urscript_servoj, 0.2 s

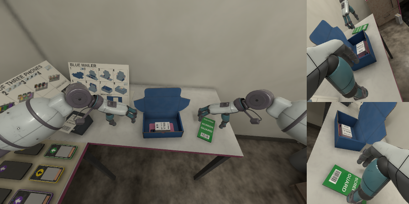R joints 34 74 -28 116 91 -54 -35, 544 -347 85, -1 0 -100, 50 86 0, 94, tips 21 0 153, 30 115 154, 6 115 154. L joints 54 58 -43 125 81 -63 -31, 535 145 129, 9 -5 -99, -17 98 -7, 80, tips 21 -8 153, 30 -108 154, 5 -109 155. Torso joints 502. Base. Head -2 47. Camera 181 -3 651, 69 -2 -73, -3 -100 0
servoj([0.5988, 1.2881, -0.4887, 2.0218, 1.5844, -0.9388, -0.6044]) # right
rq_move(53) # right
set_thumb([0.021, 0.000, 0.153]) # right
set_index([0.030, 0.115, 0.154]) # right
set_middle([0.006, 0.115, 0.154]) # right
servoj([0.9400, 1.0066, -0.7577, 2.1743, 1.4213, -1.0956, -0.5407]) # left
rq_move(84) # left
set_thumb([0.021, -0.008, 0.153]) # left
set_index([0.030, -0.108, 0.154]) # left
set_middle([0.005, -0.109, 0.155]) # left
set_torso([0.502])
set_base([0.000, 0.000, 0.0000])
set_head([-0.0344, 0.8153])

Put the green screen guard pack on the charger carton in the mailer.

servoj([0.5914, 1.2686, -0.4987, 2.0015, 1.5762, -0.9344, -0.6307]) # right
set_index([0.030, 0.114, 0.154]) # right
set_middle([0.006, 0.116, 0.154]) # right
servoj([0.9410, 1.0052, -0.7583, 2.1735, 1.4208, -1.0965, -0.5402]) # left
rq_move(83) # left
set_thumb([0.021, -0.007, 0.153]) # left
set_middle([0.005, -0.108, 0.155]) # left
set_head([-0.0342, 0.8139])
